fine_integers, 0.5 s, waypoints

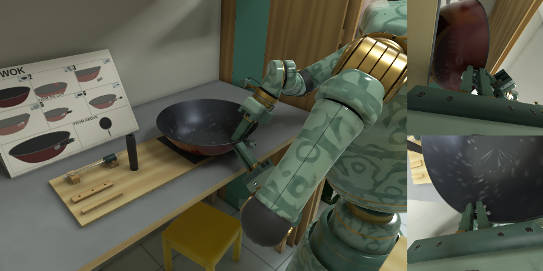R 370 157 98, 35 39 -85, 0 -91 -42, 9. L 352 172 76, 80 -20 56, -50 28 82, 12. Base. Camera 24 830 537, 49 -71 -50, -82 -57 1
36984,15682,9811,-26714,1014,-4868,860,35162,17206,7552,7629,6950,10810,1201,0,0,0

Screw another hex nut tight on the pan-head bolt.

37056,15719,9809,-26704,899,-4858,645,35190,17161,7547,7387,7097,10329,1,-17,0,1
